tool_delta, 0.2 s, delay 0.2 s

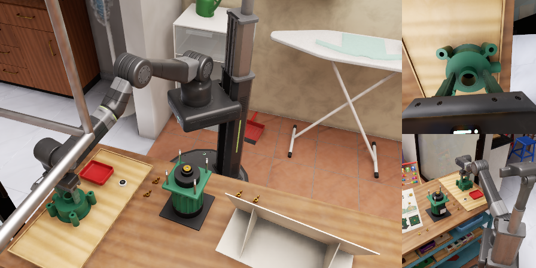R -451 959 714, 0 100 0, -92 0 39, 60. Base. Camera 1037, 1 67 74, 100 -2 0

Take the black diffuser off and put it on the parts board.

R499499473500500500500 B500500500
